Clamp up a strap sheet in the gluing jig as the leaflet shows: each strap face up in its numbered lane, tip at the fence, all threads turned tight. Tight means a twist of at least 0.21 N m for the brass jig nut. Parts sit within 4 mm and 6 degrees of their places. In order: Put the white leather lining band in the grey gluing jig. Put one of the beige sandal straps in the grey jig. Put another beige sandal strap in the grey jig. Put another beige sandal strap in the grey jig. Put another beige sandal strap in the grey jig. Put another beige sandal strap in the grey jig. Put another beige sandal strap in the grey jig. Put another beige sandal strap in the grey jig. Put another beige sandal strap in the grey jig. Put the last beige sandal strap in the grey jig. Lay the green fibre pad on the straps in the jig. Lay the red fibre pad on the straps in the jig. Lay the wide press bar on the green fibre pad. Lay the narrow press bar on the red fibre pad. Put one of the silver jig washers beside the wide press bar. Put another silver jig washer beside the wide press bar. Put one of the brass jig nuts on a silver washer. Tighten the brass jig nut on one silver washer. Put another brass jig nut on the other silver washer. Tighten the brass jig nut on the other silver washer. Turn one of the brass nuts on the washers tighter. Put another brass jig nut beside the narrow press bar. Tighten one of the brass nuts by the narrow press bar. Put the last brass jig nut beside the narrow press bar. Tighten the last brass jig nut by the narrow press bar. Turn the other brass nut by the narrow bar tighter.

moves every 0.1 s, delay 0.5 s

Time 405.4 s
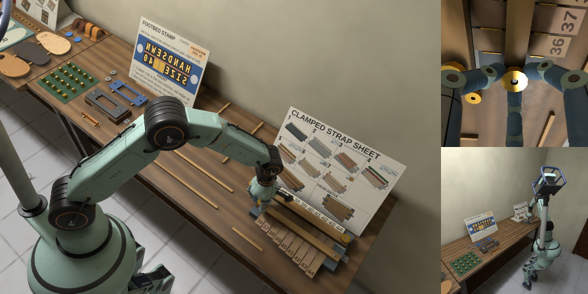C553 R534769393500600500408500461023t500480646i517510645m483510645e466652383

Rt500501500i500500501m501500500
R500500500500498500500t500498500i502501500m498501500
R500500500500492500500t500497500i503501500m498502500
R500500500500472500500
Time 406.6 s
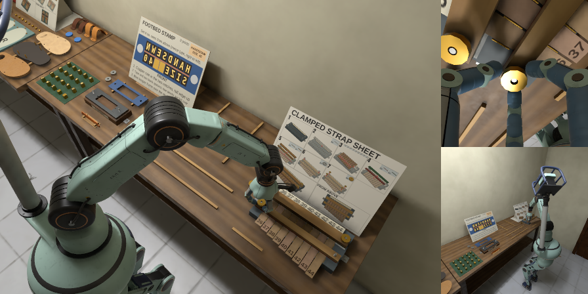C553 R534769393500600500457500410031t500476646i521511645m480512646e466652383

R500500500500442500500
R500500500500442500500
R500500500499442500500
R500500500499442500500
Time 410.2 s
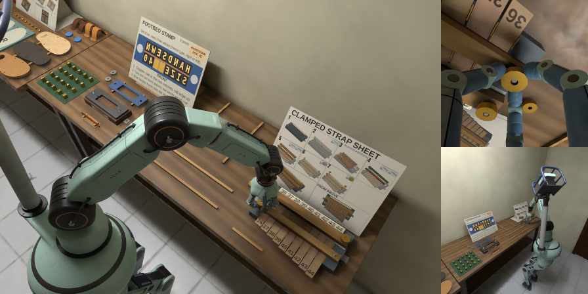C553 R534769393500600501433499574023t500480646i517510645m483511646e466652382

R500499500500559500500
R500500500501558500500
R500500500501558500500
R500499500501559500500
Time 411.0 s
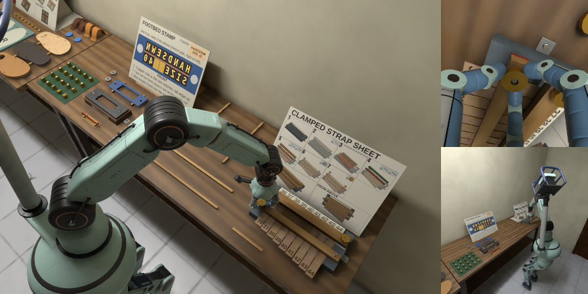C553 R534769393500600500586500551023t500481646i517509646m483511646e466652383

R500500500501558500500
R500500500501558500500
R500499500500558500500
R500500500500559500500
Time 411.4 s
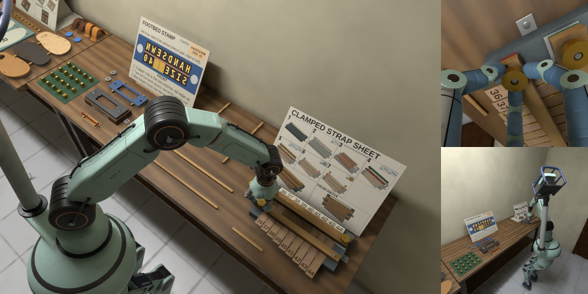C553 R534770393500600500594500465023t500480646i517509646m483511646e466652383

R499500500500558500500
R499499500501558500500
R500500500501559500500
R500500500500559500500t500512495i485494493m512488493
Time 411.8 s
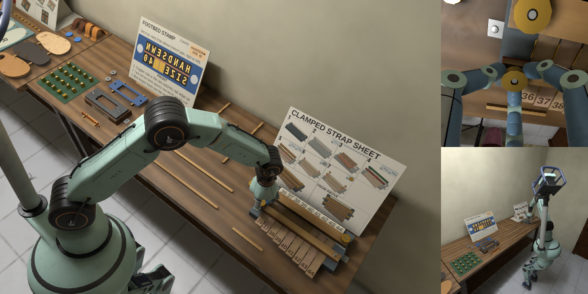C553 R534770393500600500533500405023t500480646i517509646m483510646e466653383

R500500500500554500500t500514494i483495492m511483491
R500500501500534499500t500516493i484494492m509478491
Rm505475491
R500499502500502500500t500516493i487492492
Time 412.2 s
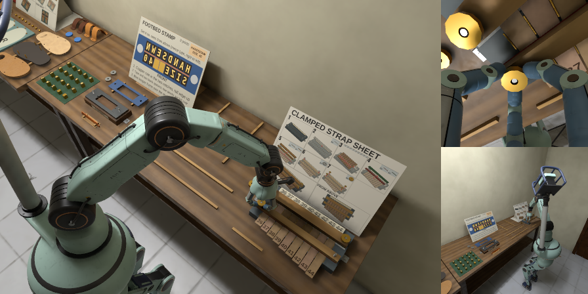C553 R534770393500600500447500415024t500480646i518508646m485513646e466652382

hold
R501500502
Rt500512495i491494495m508486494
Rt500504499i497498499m502495499
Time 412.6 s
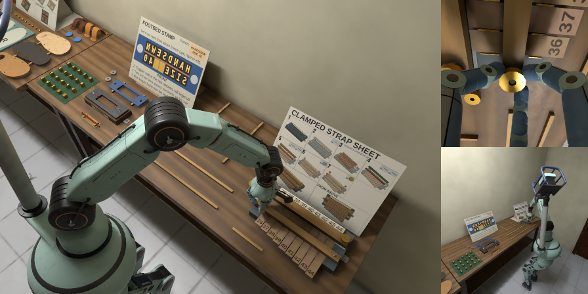C553 R534770392500600500407500463022t500479646i514510645m488515645e466652383

Rt500499500i501501500m499500500
R500500502500498500500t500497500i503501500m497501500
Rt500495500i504502500m495501500
R500500501500497500500t500492500i508504500m490501501
R500500500500492500500t500494499i509504500
R500500500500473500500t500497500i506502501m493500501
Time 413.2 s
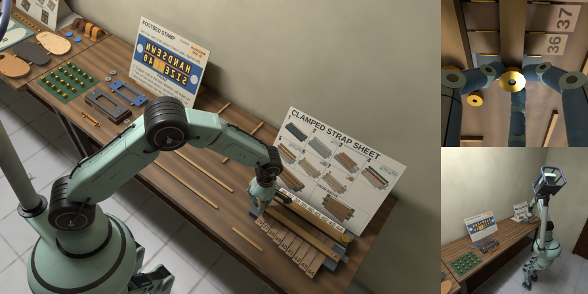C553 R534770392500600500407500463024t500478647i515510646m486515645e466652383

R500500500500454500500
R500500500500445500500m498499500
R500500500500444500500
R500500500500443499500
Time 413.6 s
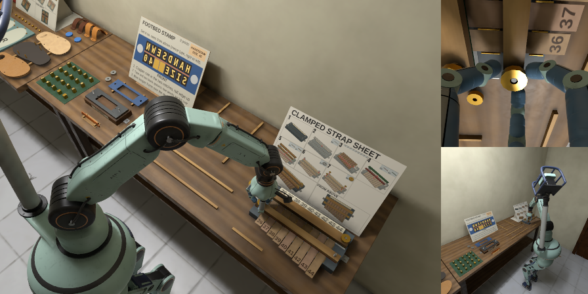C553 R534770393500600500409500459037t500472647i521513646m480516646e466652383

R502500501500443499500i501496500
R503499502500444500500i505492500
R503499503500443500500i510488502
R500501501499442500500
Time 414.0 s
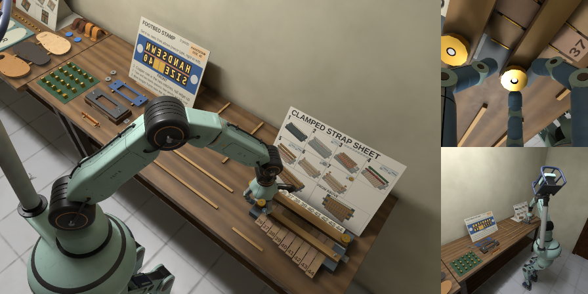C553 R533770393499600500455500411044t500470647i524519647m475515646e466652383

R499500500499444499500
R500500500500444500500
R500500500500444500500
R501500500500444500500
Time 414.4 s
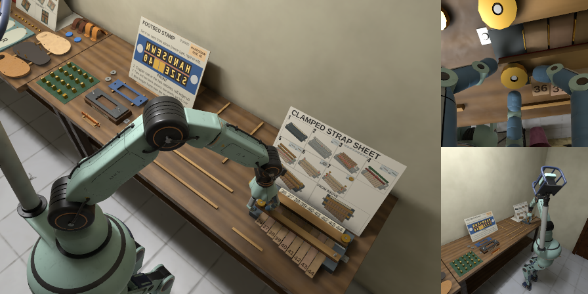C553 R534769393499600500537500407043t500470647i523517646m474515646e466652383

R500500500499443500500
R501500500499443500500
R502500501500443500500m503505501
R503499503500444500500m505510502
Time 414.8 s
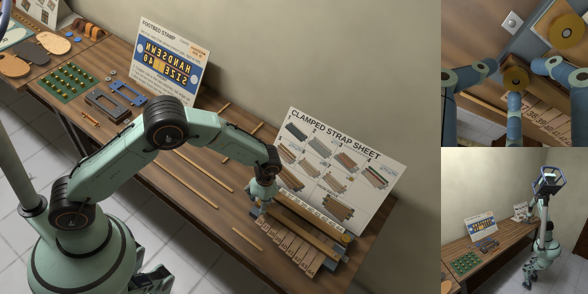C553 R534770393500600500595500468043t500470647i526514647m474515646e466652383

R502500503499444500500m503509502
R500501500499444500500m502507501
R499501499500444500500m501505500
R500500500500443500500m500501500
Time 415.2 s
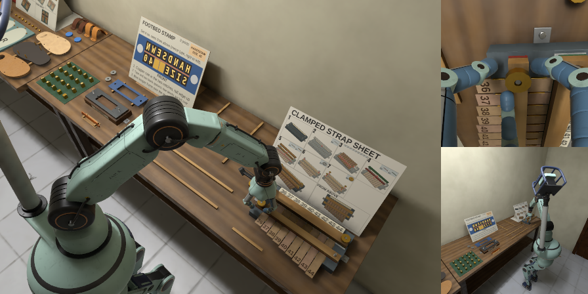C553 R533770392500600500586501551044t500470647i526514647m470502645e466652382

R500499500500443500500m499498500
R500500500499444500500
R500500500499444500500
R503499502500443499500
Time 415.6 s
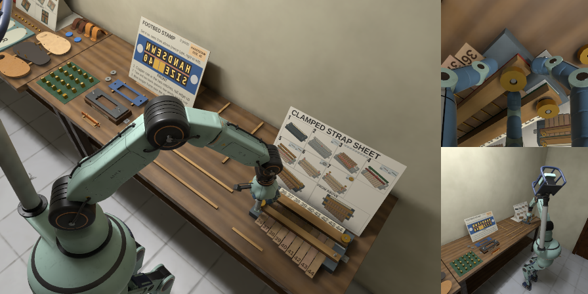C553 R534770393500600500519500598043t500470647i526514647m475516647e466652383

R508500506501447498500t500502499m500499499
R511500511501464498500t500502499m507501499
hold
Rm505497499
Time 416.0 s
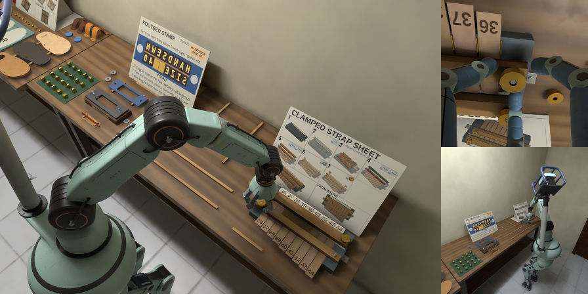C553 R532770392499600499438500579044t500469647i526514647m474515647e466652382

Rm502498499
Rt500505501i494497500m505496500
Rt500501500i497499499m502498499
Rt500506498i491495497m508495497
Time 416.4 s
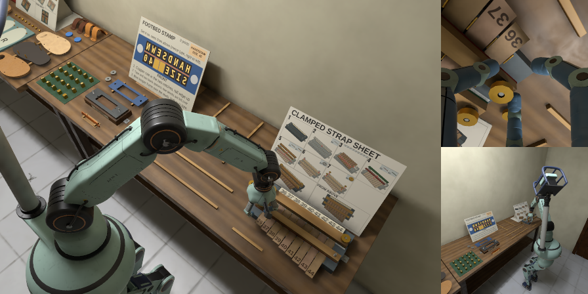C553 R532769389499600500405499533043t500473646i526514647m473517647e466652382

Rt500512495i484491493m516491493
R500500500500501500500t500516494i481489491m519489491
Rt500510497i488493495m512493495
R500500500500501500500i489494495
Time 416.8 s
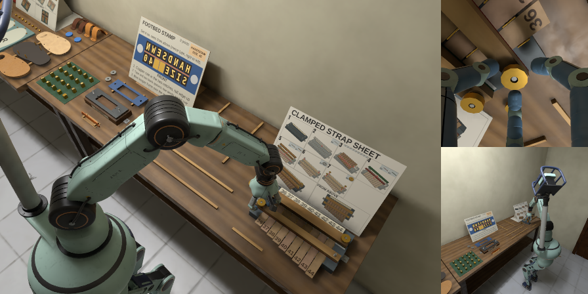C553 R534769393500600500404500529037t500474647i524513647m477514647e466652383

R500500500500502500500t500509496i488493494m512493494
R500500500500507500500t500510496
R500500500500526500500i487493493
R500500500501545500500m513492493
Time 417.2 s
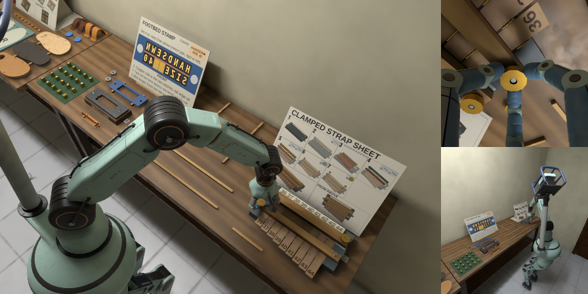C553 R534770393500600500404500529024t500479645i517509644m483510644e466652383

R500500499501554500500t500511495i486492493m514491493
R500500499500556500500
R499500500500556500500m514491492
R499500500501556500500
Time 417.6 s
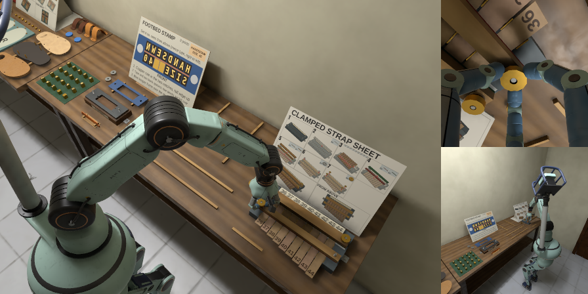C553 R534769393500600500408500539024t500479645i517509645m484510644e466652383

R499500499501555501500
R499500499501555501500
R499500499501556500500
R499500500500556500500
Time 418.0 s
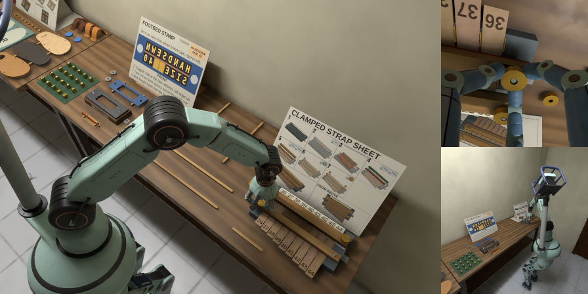C553 R534770393500600500465500594024t500479645i517510645m483510645e466652383

R499500500500556500500
R499500500501556500500
R499500500501557500500
R499500500501556500500
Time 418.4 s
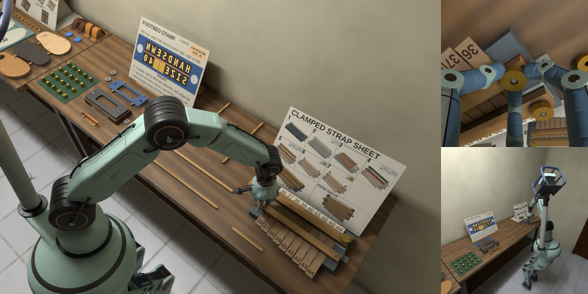C553 R534770393500600500547500588024t500480645i517510645m483510645e466652383

R499500500501556500500i485492492m514490492
R499500500501556500500
R499500500501556501500
R499500500501556500500
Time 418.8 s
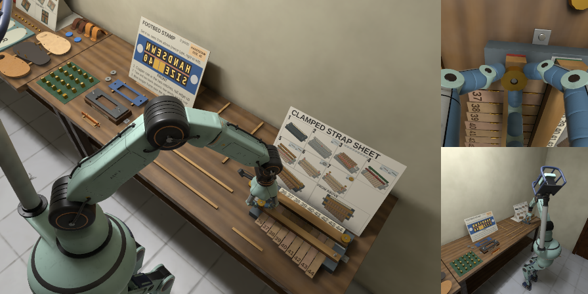C553 R534770393501600500597500522024t500480645i517510645m484510645e466652383

R499500501500557500500
R499500501500556500500
R499500501501556500500
R499500501501556500500
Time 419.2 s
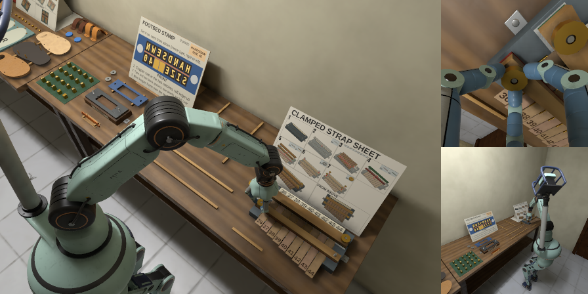C553 R534770393500600500581500442024t500480645i517510645m484510645e466652383

R499500501501556500500
R499500501500556500500
R500500500500556500500
R500500500501552500500
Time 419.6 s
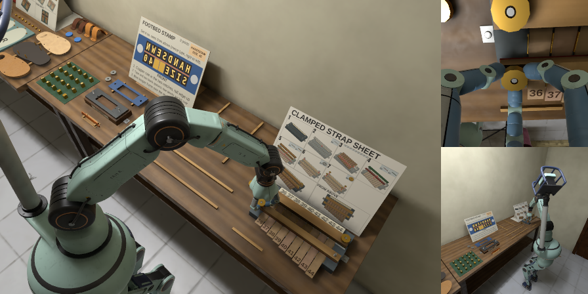C553 R534770393500600500510500400024t500480645i517510645m484510644e466652383

R500500500501533500500
R500500500500512500500
hold
hold
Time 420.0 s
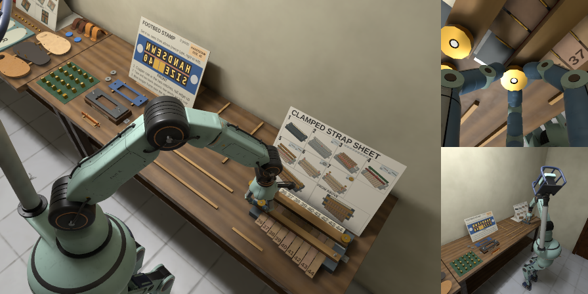C553 R534770393500600500432500427023t500479645i517509645m484510644e466652383

Rt500508497i488495495m510493495
Rt500503499i496498498m504498498
Rt500499500i501500500m499501500
Rt500497500i503501500m497502500
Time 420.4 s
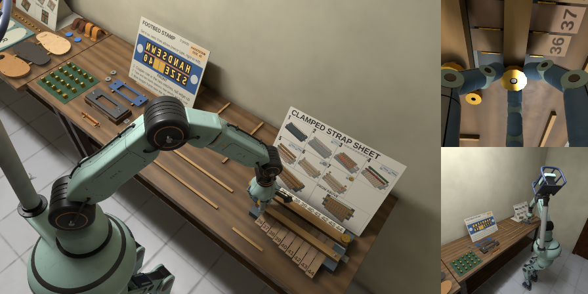C553 R534770393500600500408500460023t500479645i517509645m484510644e466652383

Rt500497500i503501500
Ri502501500
Ri502502500m498501500
Rt500498501i503502501m497502501
Rt500498501i503502501m496502502
Rt500498501
Rt500498500i502501501
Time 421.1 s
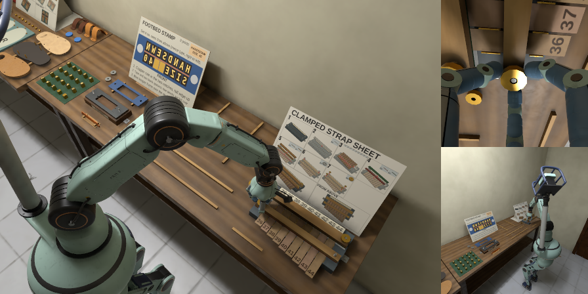C553 R534770393500600500409500459031t500475645i520511645m481512645e466652383

hold
Rt500499500m499500500
R500499500t500499500i501501500m498501500
R500493500i501501500
R499485502500499500500t500499500
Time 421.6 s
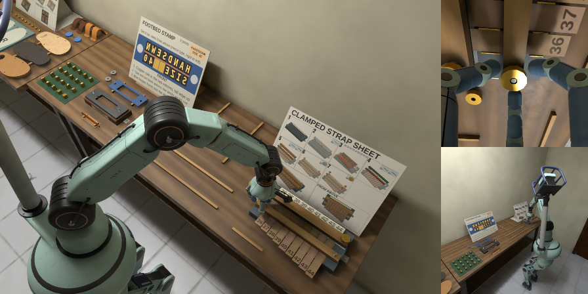C553 R534770393500600500409500459039t500472646i524513647m477514647e466652383

R498482511500492500500
R496483521500483500500
R495489527499468500500
R494495528499455500500
R494499528500450500500
R495501528500449500500
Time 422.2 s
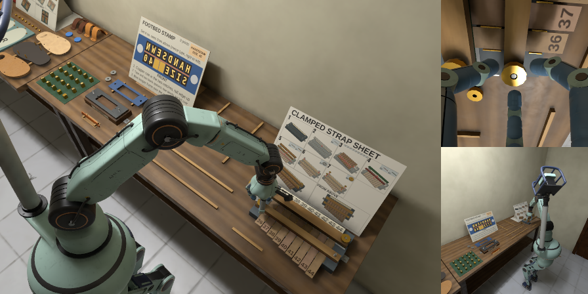C553 R534765394500600500409500458041t500471646i525514647m475514647e464650383

R495505528500449500500
R495508527500449500500
R496515521500451500500
R497523515500455500500
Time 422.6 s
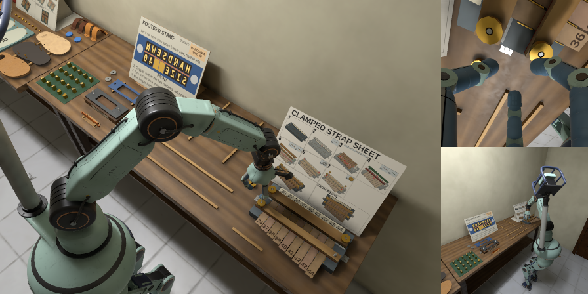C553 R531761405500600500445500417042t500471646i525514647m475515647e461649388

R498525508500471500500
R500521503500488500500
R500512500
hold
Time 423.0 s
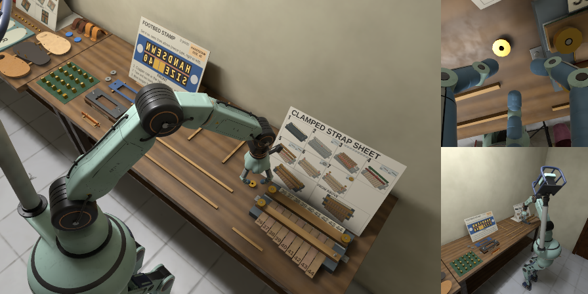C553 R529764417500600500518500402042t500471646i525514647m475515647e462652394

R500500500
hold
R500501500500502500500
R501508500500509500500
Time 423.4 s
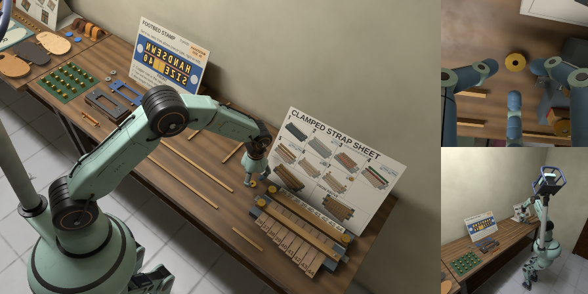C553 R528774420500600500552500415042t500471646i525514647m475515647e465657396

R501514500500516500500
R501515500500514500500
R500513500500507500500
R500510500
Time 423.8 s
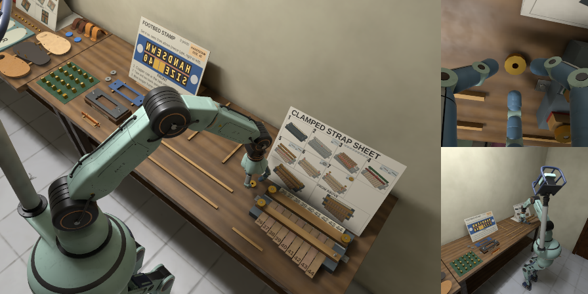C553 R528774420500600500551500414042t500471646i525514647m475515647e465657396

R500507500
R500504500
hold
hold
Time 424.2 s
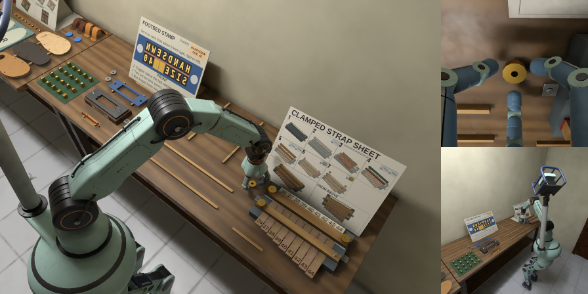C553 R529780420500600500535500406042t500471646i525514647m475515647e467660397

Rt500511500i491495500m509494500
Rt500503500i496498499m504498499
Rt500507498i489494496m510494496
Rt500512495i483490492m516491492
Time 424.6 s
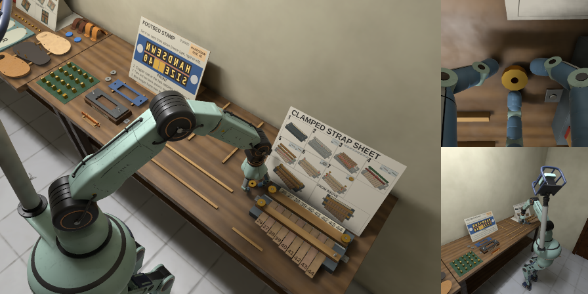C553 R529782420500600500535500406042t500471646i525514647m475515647e468661397

Rt500514495i484490493m516491493
Rt500512496i486492494
Ri486492493
hold
hold
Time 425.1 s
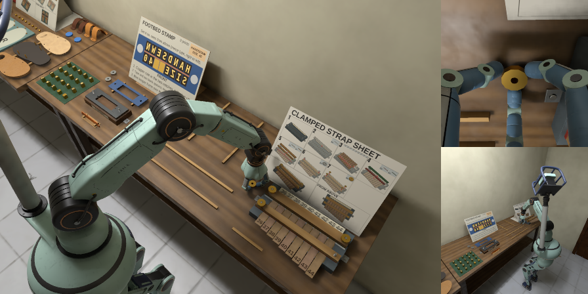C553 R529782420500600500535500406025t500478645i517510645m482510644e468661397

hold
hold
hold
R500496500
R500492500
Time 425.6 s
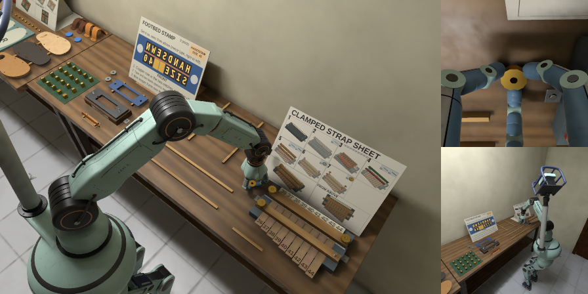C553 R529782420500600500535500406024t500479646i517510645m483510645e468661397

R500490500
R500490499
R500487500
R500483500
R499474499
R498464497
R492461490
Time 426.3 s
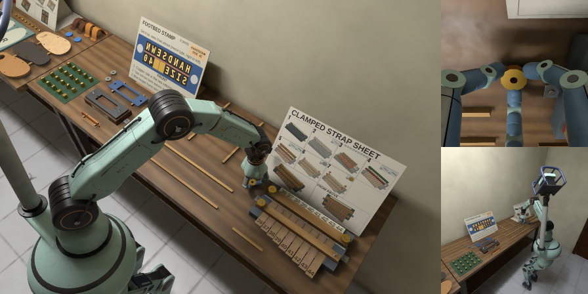C553 R529779420500600500535500406024t500479646i517510645m483510645e466659396

R486464483
R485474483
R489485487
R494495493
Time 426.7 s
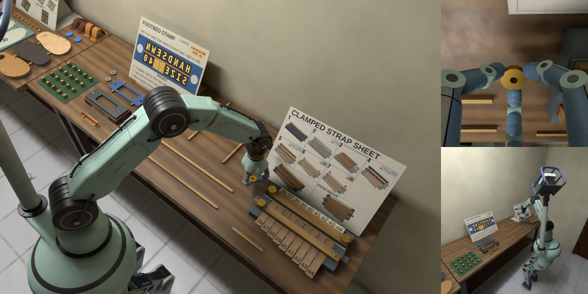C553 R528769420500600500535500406024t500479646i517510645m483510645e462653394

hold
R500500500
hold
B501499500
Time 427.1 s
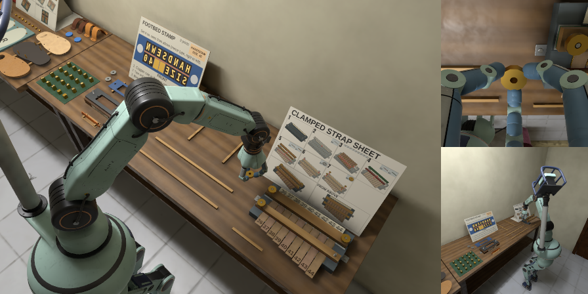C553 R523756413500600500535500406024t500479646i517510645m483510645e454643390

B503495500
B507488500
Ri485493492 B512480500
B516474500
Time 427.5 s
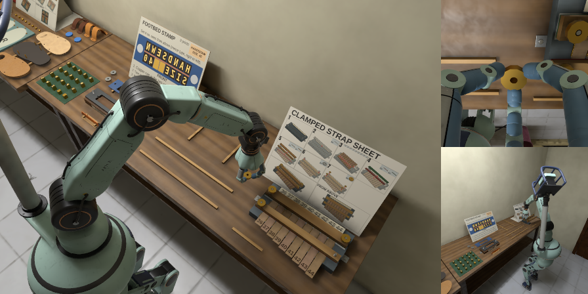C553 R522755412500600500535500406024t500479646i517510645m483510645e454643389

B518471500
B517471499
B515475499
B511482500
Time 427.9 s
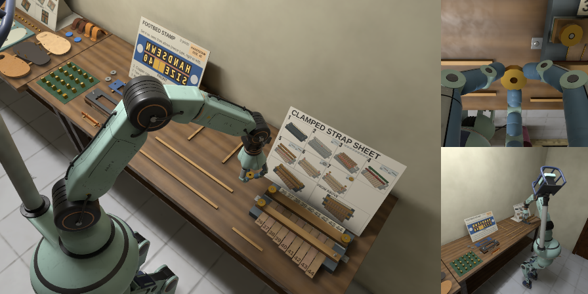C553 R527755411500600500535500406024t500479646i517510645m483510645e459643389

B506490500
hold
hold
hold
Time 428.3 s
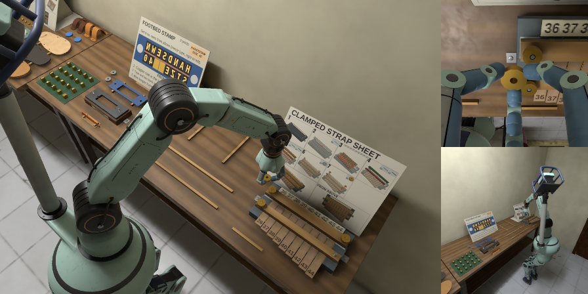C553 R542755409500600500535500406024t500480646i516510645m483510645e474643386

hold
hold
hold
hold
